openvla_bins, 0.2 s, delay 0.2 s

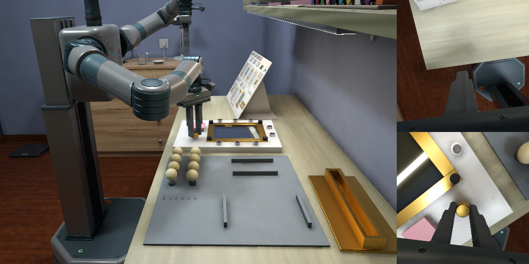R -13 2 1284, 3 93 36, -76 25 -60, 27. L -58 -429 1711, 3 93 35, -5 36 -93, 0. Base. Camera 512, -3 -93 -36

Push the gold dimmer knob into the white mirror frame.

128 128 128 128 128 128 2 128 128 128 128 128 128 0 128 128 128
